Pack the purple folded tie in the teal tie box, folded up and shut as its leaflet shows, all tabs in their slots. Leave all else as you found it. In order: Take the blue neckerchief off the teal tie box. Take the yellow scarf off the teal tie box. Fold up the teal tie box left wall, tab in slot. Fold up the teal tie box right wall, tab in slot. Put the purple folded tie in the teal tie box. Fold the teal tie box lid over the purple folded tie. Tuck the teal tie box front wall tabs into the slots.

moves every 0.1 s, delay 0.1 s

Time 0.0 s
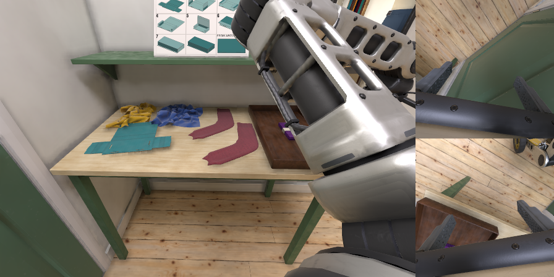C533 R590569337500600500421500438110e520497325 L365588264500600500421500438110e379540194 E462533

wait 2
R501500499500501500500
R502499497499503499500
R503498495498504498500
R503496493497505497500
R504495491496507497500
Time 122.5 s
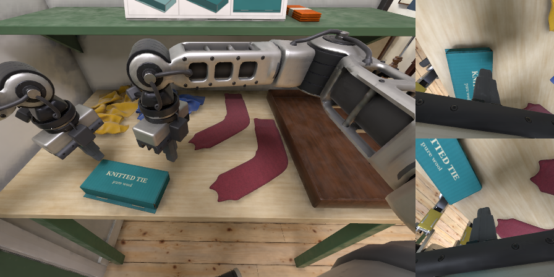C545 R478582315500600500544500590000e547531325 L428589322506599512544486589000e383537253 E481545

B500500455
R499500500 B500500470
L499500499 B500500487
R498500499
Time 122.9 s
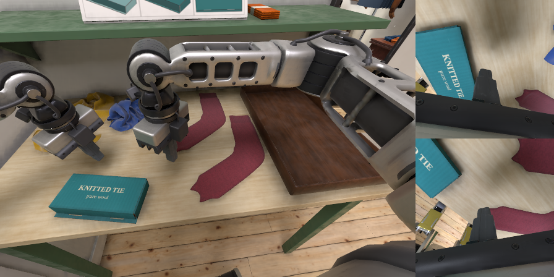C545 R478582315500600500544500590000e549531324 L428589322506599512544487589000e384537256 E481545

hold
R500500500
L500500500
hold
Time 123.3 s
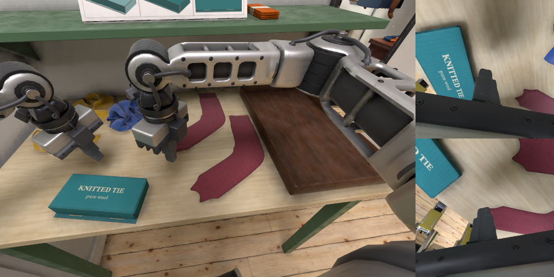C545 R478582315500600500544500590000e549531324 L428589322506599512544486589000e384537256 E482545

hold
R500500500500500500540 L483501507500507502540
R500500500500500500540 L464501514500514505540
R500500500500500500540 L450502519500518506540
R500500500500500500530 L444503520500522507540
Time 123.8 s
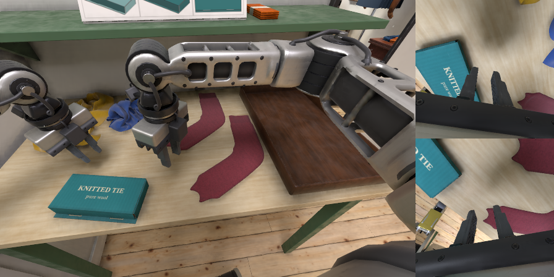C545 R478581315500600500544500590053e549530324 L418589326503599511556489582049e383536256 E482545

L440507518500526507540
L439511514500528507522
L438517509500530506500
L442521506501531505500
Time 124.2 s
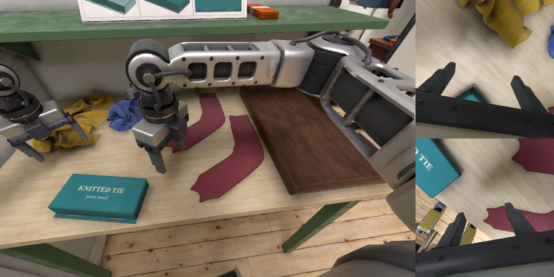C545 R478581315500600500544500590070e549530324 L395592333499599510581495559100e383536256 E481545

L457531504501523504500
L475538505501513503500
L489527510504506503500
L496510516508502503500
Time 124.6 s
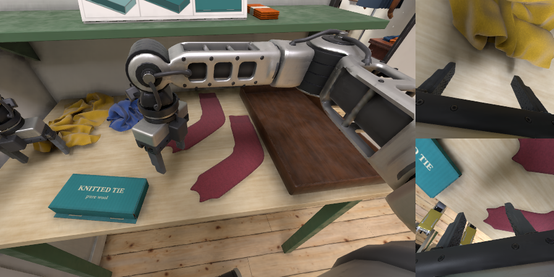C545 R478581315500600500544500590070e549530324 L377604335498599512596499529100e385541257 E482545

L498501523512500504500
L497499528515499504500
L496499531516499504500
L495499531516500505500
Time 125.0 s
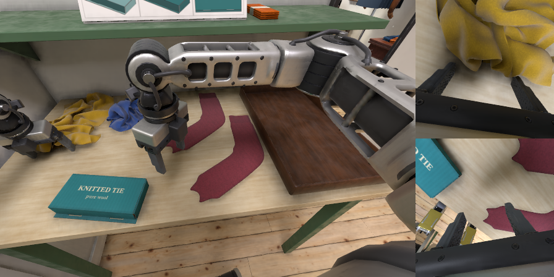C545 R478581315500600500544500590070e549530324 L375607344493596527596500527100e386544258 E481545

L496499530516500505500
L497498528516500504500
L497499523514500504500
L497499519512500504500
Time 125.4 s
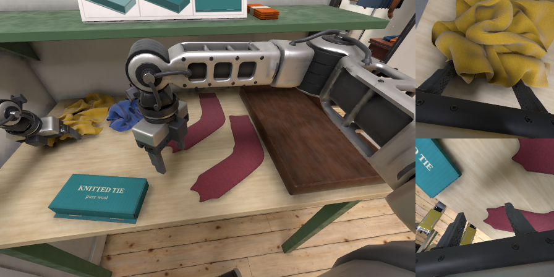C545 R478581315500600500544500590070e549530324 L373606358486585551596500527100e388547259 E481545

L498499514510500503500
L498499509507500502500
L499500505504500501500
L500500502
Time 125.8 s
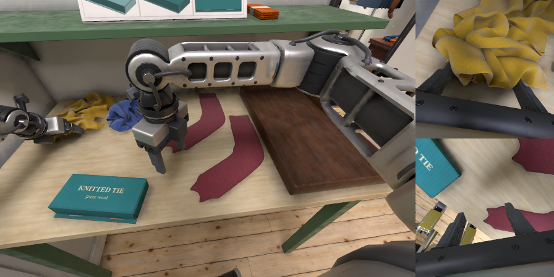C545 R478581315500600500544500590070e549530324 L372606364483577561596500527100e388549260 E482545

hold
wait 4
R500500499
hold
hold
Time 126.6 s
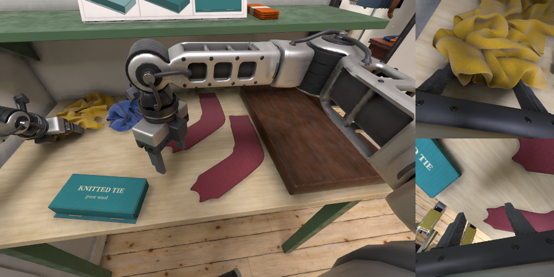C545 R478581315500600500544500590070e549531324 L372606364483577562596500527100e388549259 E482545

hold
L499500506504500501500
L498500512507500502500
L499500513508500502500
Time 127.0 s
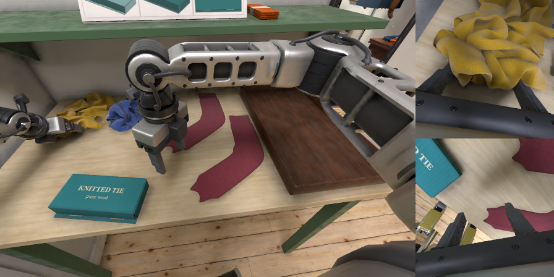C545 R478581315500600500544500590070e549530324 L372606365482574565596500527100e389549260 E481545

L499499508
L501499489494500498500
L505496469483500495500
L510486455474500493500
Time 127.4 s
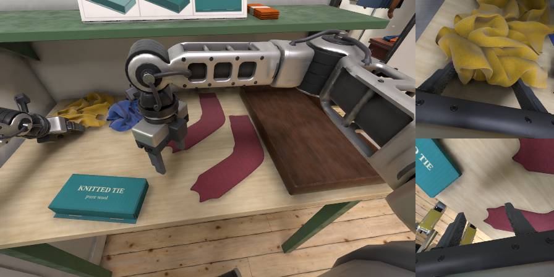C545 R478582315500600500544500590070e549530324 L372605364482575563596500527100e389550260 E482545

L516476451471500492500e490472496
L519469457473500492500e495471500
R500500500 L519466465477501493500
L516470473481501494500
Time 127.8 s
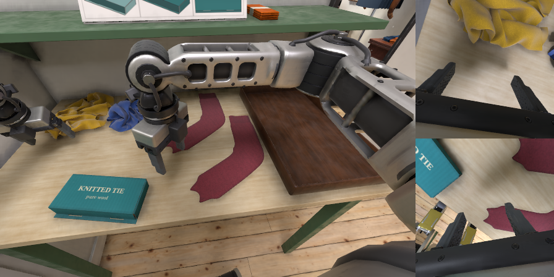C545 R478582315500600500544500590070e549530324 L378595346492595530596500528100e384539257 E481545

L512477480486500496500
L507487488492500498500
hold
hold
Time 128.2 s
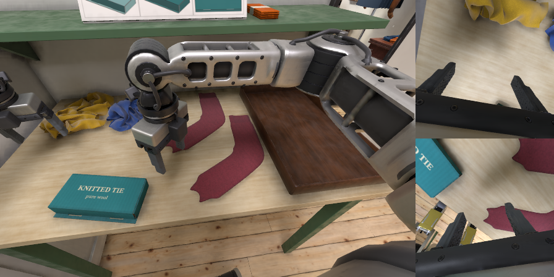C545 R478581315500600500544500590070e549530324 L383586339496599514596500527100e385533259 E481545

hold
hold
hold
hold
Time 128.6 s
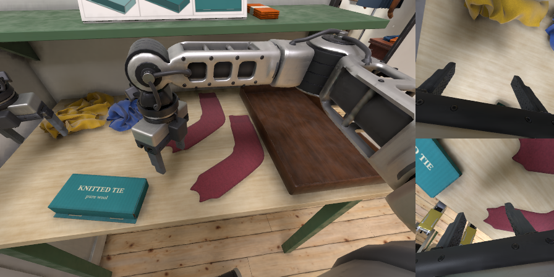C545 R478581315500600500544500590070e549530324 L383586339496599514596500527100e385533259 E482545

hold
hold
hold
hold
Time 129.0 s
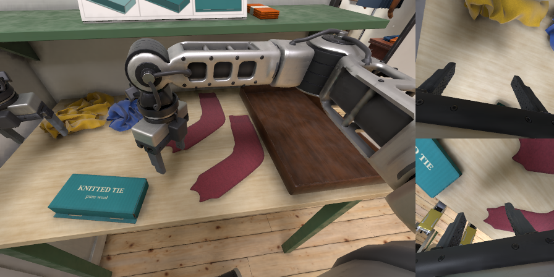C545 R478581315500600500544500590070e549530324 L383586339496599514596500527100e385533259 E482545

done
